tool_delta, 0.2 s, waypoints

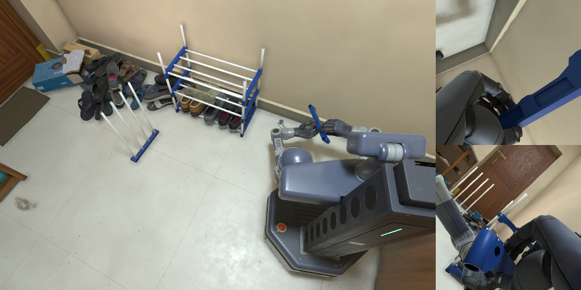R 519 1225 733, -63 70 34, -71 -70 12, 22, tips 14 26 124, 21 63 126, 5 64 125, -12 56 121, -28 59 109. L 505 1257 813, 68 -71 17, -73 -67 12, 22, tips 15 -27 124, 21 -63 125, 4 -65 125, -13 -65 122, -28 -60 110. Base. Camera 1586, -5 88 48, 100 5 0

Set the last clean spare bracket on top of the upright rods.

R500500500500500500501t500498500i500502500m500502500r500502500l500502500 L500500500500500500485t502481494i499512496m500506498r500504499l500499500 B500500500
